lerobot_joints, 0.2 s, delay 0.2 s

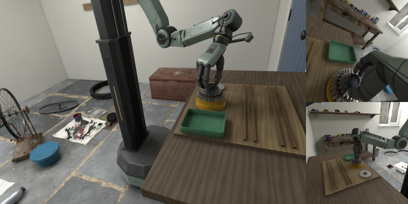R joints 20 23 86 -39 -114 91, 519 -292 961, 0 0 -100, -58 -81 0, 45, tips 20 24 149, 31 88 150, 8 88 150, -14 48 79. Torso joints 766. Base. Camera 598 -1046 1298, -38 79 -48, 92 37 -12
{"j1.pos": 20.1, "j2.pos": 22.7, "j3.pos": 85.6, "j4.pos": -39.3, "j5.pos": -114.0, "j6.pos": 91.0, "grip.pos": 39, "thumb_x.pos": 19.9, "thumb_y.pos": 23.6, "thumb_z.pos": 148.9, "index_x.pos": 31.1, "index_y.pos": 88.1, "index_z.pos": 150.4, "middle_x.pos": 7.7, "middle_y.pos": 88.0, "middle_z.pos": 149.6, "ring_x.pos": -13.7, "ring_y.pos": 48.2, "ring_z.pos": 79.3, "t1.pos": 766.1, "forward.pos": 0.0, "left.pos": 0.0, "turn_left.pos": 0.0}

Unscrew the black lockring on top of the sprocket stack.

{"j1.pos": 20.1, "j2.pos": 22.7, "j3.pos": 85.6, "j4.pos": -39.1, "j5.pos": -114.1, "j6.pos": 90.7, "grip.pos": 30, "thumb_x.pos": 19.4, "thumb_y.pos": 30.3, "thumb_z.pos": 148.9, "index_x.pos": 31.2, "index_y.pos": 81.2, "index_z.pos": 150.4, "middle_x.pos": 8.7, "middle_y.pos": 82.5, "middle_z.pos": 150.6, "ring_x.pos": -13.7, "ring_y.pos": 48.1, "ring_z.pos": 79.3, "t1.pos": 766.1, "forward.pos": 0.0, "left.pos": 0.0, "turn_left.pos": 0.0}
